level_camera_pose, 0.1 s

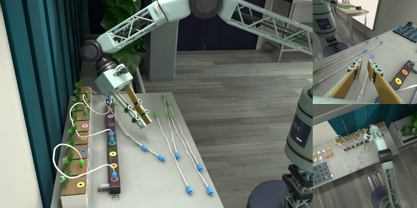R -29 654 1027, 61 69 -40, -56 1 -83, 24. Base. Camera 1583, 2 49 87, 100 -4 0
R493664507561569460444501417024 B500500500

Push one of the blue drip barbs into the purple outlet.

R496673499559555441429500429024
